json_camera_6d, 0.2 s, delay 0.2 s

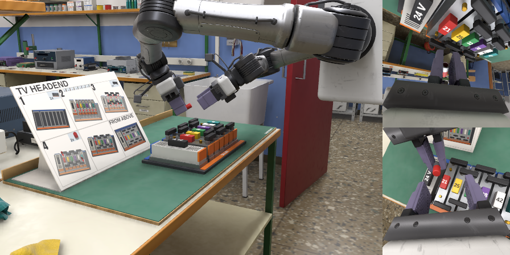R 38 -84 1198, -81 57 14, 1 -23 97, 63. L -34 -58 1188, 49 84 22, 0 -26 97, 14. Base. Camera 417, -1 -97 -25
{"right": {"position": [0.038, -0.084, 1.198], "rotation": [-0.585, -0.791, -0.180, 0.008, -0.228, 0.974], "gripper": 0.063}, "left": {"position": [-0.034, -0.058, 1.188], "rotation": [-0.872, 0.472, 0.128, 0.003, -0.257, 0.966], "gripper": 0.014}, "base": [0.000, 0.000, 0.000]}

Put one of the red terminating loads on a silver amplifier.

{"right": {"position": [0.014, -0.077, 1.196], "rotation": [-0.503, -0.831, -0.237, -0.038, -0.252, 0.967], "gripper": 0.063}, "left": {"position": [-0.027, -0.063, 1.198], "rotation": [-0.863, 0.496, 0.093, -0.041, -0.252, 0.967], "gripper": 0.007}, "base": [0.000, 0.000, 0.000]}
